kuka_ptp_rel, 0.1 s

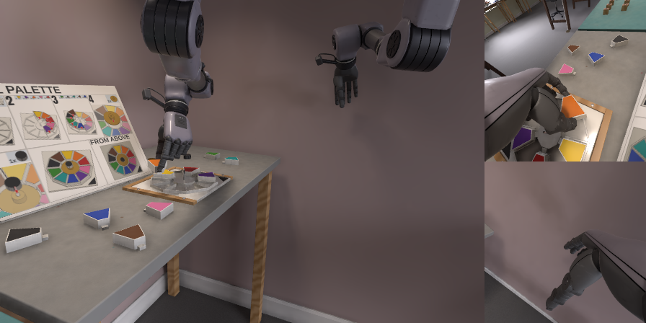R joints 3 -3 105 162 72 -171, 505 -191 241, 0 -17 -99, 98 -22 4, 96, tips 15 -12 123, 26 105 124, 5 106 125, -16 106 122, -40 102 103. L joints -12 6 89 8 -108 -143, 190 352 77, -1 33 -94, 85 50 17, 27, tips 14 -17 124, 23 -75 125, 5 -45 63, -12 -43 56, -28 -40 51. Torso joints 717. Base. Camera -554 112 286, 97 3 -25, 4 -100 5

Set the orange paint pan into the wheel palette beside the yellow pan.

L: PTP_REL {A1 4.00, A2 -0.34, A3 -3.57, A4 0.73, A5 0.34, A6 2.29}
L: GRIP(11.9)
